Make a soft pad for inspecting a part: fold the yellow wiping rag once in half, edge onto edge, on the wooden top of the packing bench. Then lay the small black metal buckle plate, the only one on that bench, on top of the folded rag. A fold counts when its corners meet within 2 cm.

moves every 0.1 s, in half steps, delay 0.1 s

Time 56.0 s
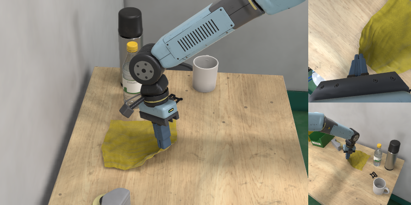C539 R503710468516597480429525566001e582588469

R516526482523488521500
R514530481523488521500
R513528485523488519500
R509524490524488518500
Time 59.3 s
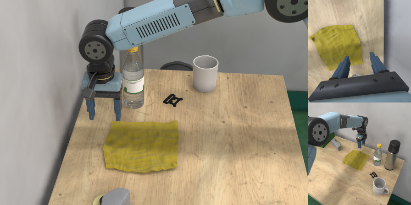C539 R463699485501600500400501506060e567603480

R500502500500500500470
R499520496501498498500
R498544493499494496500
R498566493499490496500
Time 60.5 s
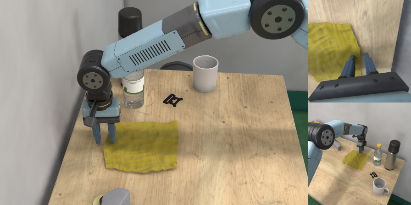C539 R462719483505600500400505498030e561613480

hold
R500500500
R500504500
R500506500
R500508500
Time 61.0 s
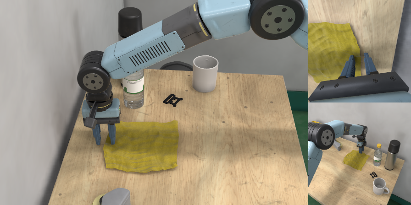C539 R462719483505600500400505498030e560613480

R500508500
R501508498
R502508499
R502508499
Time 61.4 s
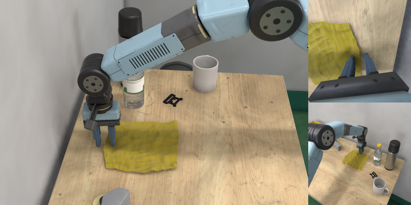C539 R463722483504600500400504498030e560614480

R500508500
R500498500
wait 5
R500500500
R500502500500500500495
hold
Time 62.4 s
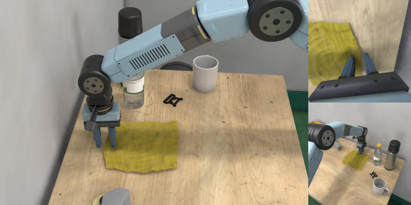C539 R463722483504600500400504498029e560615480

hold
R502502499501500498495
hold
R501502498500500500495
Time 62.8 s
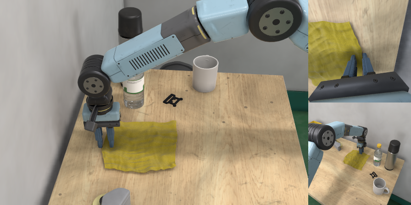C539 R462722483505600500400505498020e560615480

hold
R500502500500500500495
hold
R500502500500500500497
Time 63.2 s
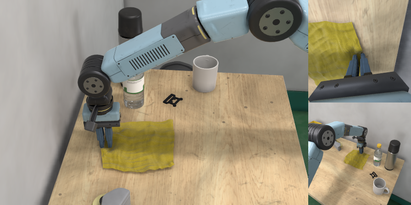C539 R462722483504600500400504498011e560615480

hold
R502504499500500500497
hold
hold
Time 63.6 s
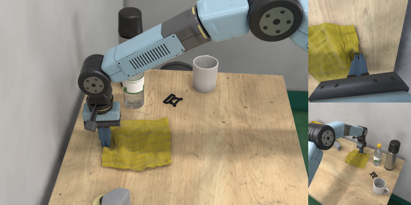C539 R462722483504600500400504498002e560614480

hold
R501506498498500499497
hold
hold
R502496499500500515505
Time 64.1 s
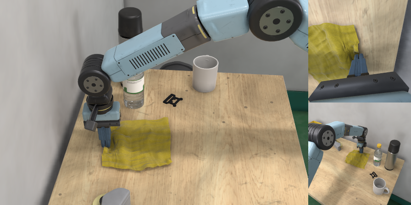C539 R462722483504600500400504498002e560614480

R504486499499500531500
R506480500499500539500
R508478500500500542500
R511480499500500542500
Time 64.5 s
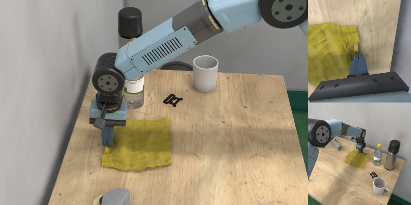C539 R463720483487599499401487498002e566605480

R515480500499500539500
R516484503499500539500
R518486501499500539500
R523490501499500539500
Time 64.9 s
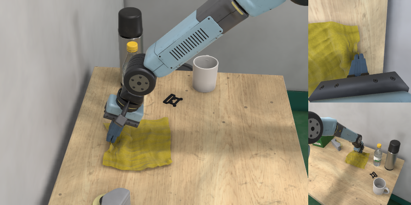C539 R466717483455590499410455498002e578590483

R528490504499500539500
R536492505499498537500
R543492504500496535500
R549496504500496529500
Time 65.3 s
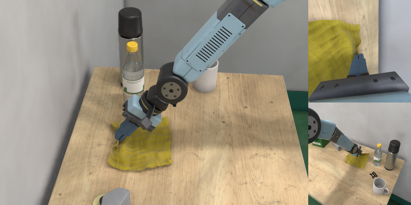C539 R472715484435576498424435498002e582586489

R555496504499494523500
R562498504498494512500
R565498505499494504500e525480522
R565496505500494500500
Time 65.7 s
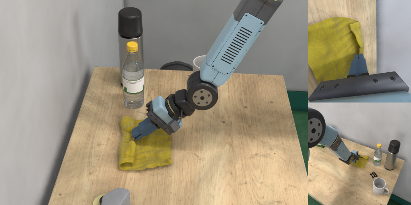C539 R485715485424564495436424496002e588582499

R563498506
R558500507500496500500
R555502504
R549506504499498496500
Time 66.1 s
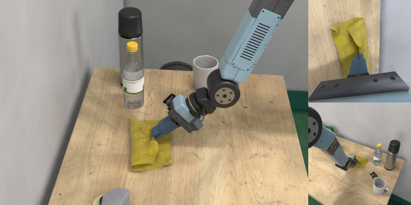C539 R497715486424564493436423494002e592579502

R541508502500500492500
R529512502502500488500
R521514500502500488500
R510508501500500492500
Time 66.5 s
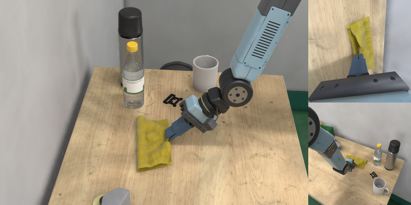C539 R506717487427568492432427493002e595577503

R504500499501500496500
R500498500
hold
hold
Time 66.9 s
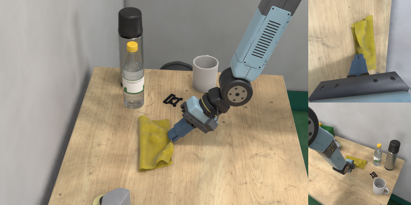C539 R507718487430571493429430493002e595576502

hold
hold
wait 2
R499498504500500500490
R497498510500500500516
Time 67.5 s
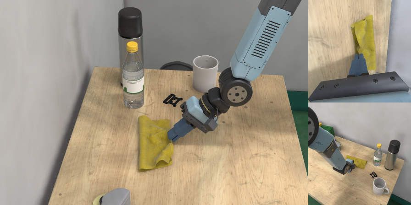C539 R507718487430571493429430493002e595576502

R500498508
R501496502
R504494499
R506492500
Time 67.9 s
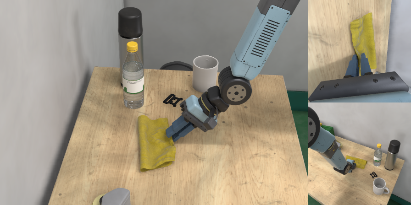C539 R507718489430571493429430493017e595576503

R514484502501500496500
R520474502500500492500
R523470501501500482500
R520472502503500470540
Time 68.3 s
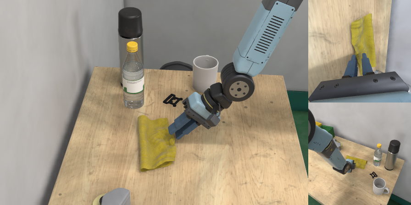C539 R510716489432573493427432493018e599574503

R516470501504500466540
R515468500505500464540
R509468497505500464540
R504466495505500464540
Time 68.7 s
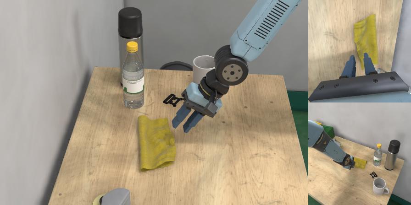C539 R513710489451587495414450491031e607568498

R499468496505500464535e496502484
R497468497505500464500e487506494
R494470498503500463500e477512493
R493470496503500463500
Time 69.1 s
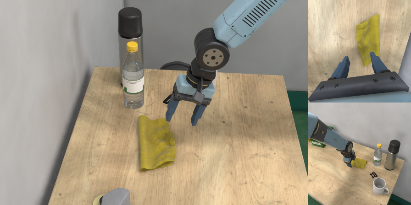C539 R514703489475597497404475490067e607568493

R493474496503500468500
R494476498504500474500
R498486499503500484500
R500494500
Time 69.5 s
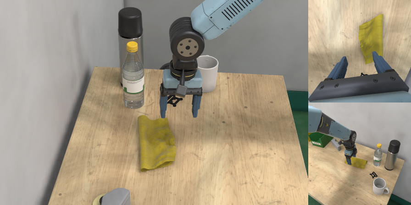C539 R512698488498600499401498490075e602571492

hold
R501498498
R499498502500498500500
R500500521500488500500
R500504542500478500500
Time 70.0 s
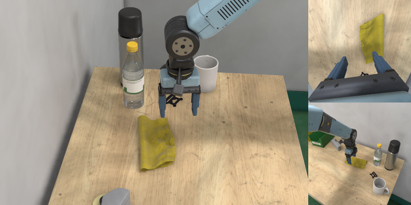C539 R512697488500600500401500489075e601572491

R499506558500470500500
R499508566500464500500
R498508570500462500500
R500508571500462500500
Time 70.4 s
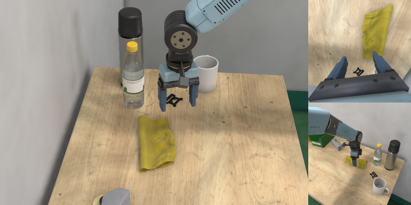C539 R512699499500600500405500469075e600573498

R498508568500462500500
R498508568500462500500
R498512568500462500500
R500516569500464500500
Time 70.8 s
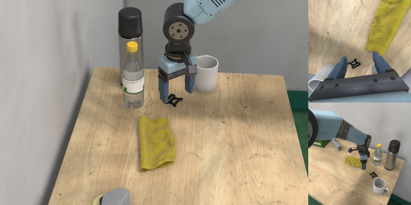C539 R511701514501600500417500444075e599575507

R499522566500464500500
R499526560500464500500
R500530550500468500500
R499526537500474500500
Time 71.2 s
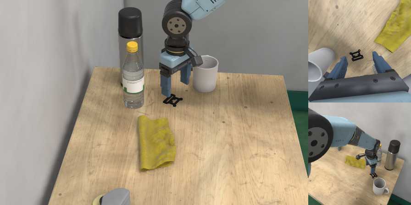C539 R511706528501600500435500424075e597578517

R500516521500484500500
hold
hold
hold
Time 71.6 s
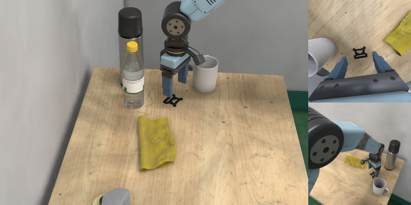C539 R511710533501600499446500416075e596581522

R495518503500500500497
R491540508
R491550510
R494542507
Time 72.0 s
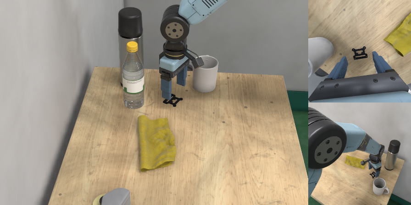C539 R510714534501600499446500416072e593583523

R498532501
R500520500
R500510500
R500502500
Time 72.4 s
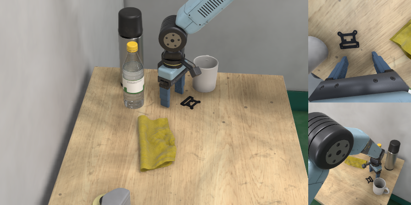C539 R509722535501600499446500416072e589587525

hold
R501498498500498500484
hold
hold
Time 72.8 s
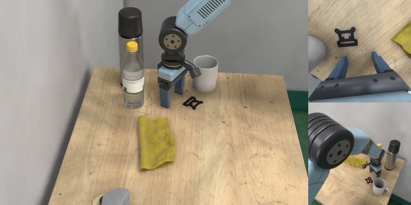C539 R509722535501600499446500416072e589587525

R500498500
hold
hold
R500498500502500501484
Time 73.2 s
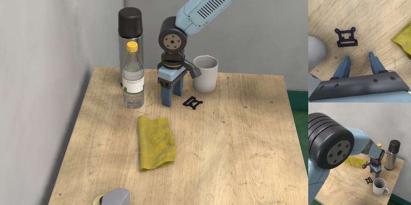C539 R509722535501600499446500416056e589587525

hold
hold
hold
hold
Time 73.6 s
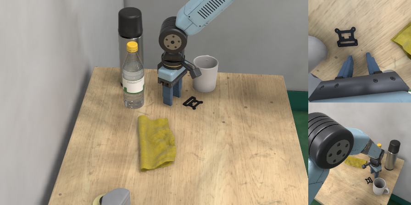C539 R509722535501600500446500416040e589587524

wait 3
R502482499500506500528
R502470499500514500500
R505466497500530500500
R506474495500546500500
R511476493500554500500
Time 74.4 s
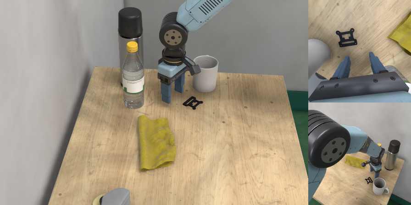C539 R510718535501600500437500422062e591585522

R512482493500558500500
R517482492500558500500
R517486491500558500500
R520490489500558500500
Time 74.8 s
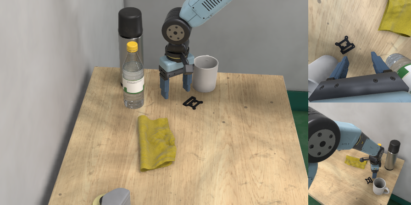C539 R512714534500600500411500454068e593581516

R520492489500558500500
R522494490500558500500
R520496489500558500500
R520496489500558500500
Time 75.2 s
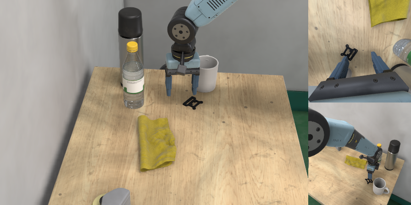C539 R517713532500600499400500495068e595578510

R522496490501558498500
R522496490501558498500
R520496489500556500500
R517496491502548501500
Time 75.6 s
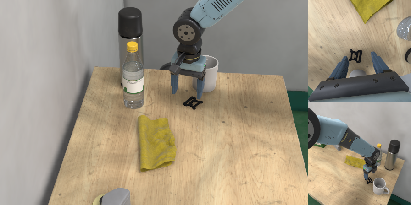C539 R521713529501600499409501542068e596576502

R514496494502538501500
R507496496500522500500
hold
hold
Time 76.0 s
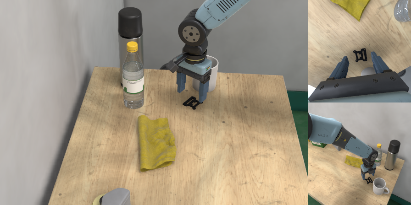C539 R524712528500600500422500562068e597575500

R501498498
R501502498500500500496
R501524498500502500500
R499546498
